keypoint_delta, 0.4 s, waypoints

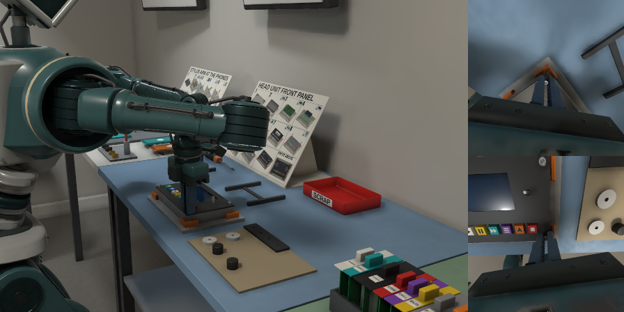R -111 454 1140, -1 100 0, 62 0 -78, 8. L -110 454 1378, -1 100 0, 92 1 -40, 8. Base. Camera 507, 0 27 96, 100 0 0

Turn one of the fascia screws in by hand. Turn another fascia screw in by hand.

R500500500522500498478500502 L500500500480500491520500509 B500500500
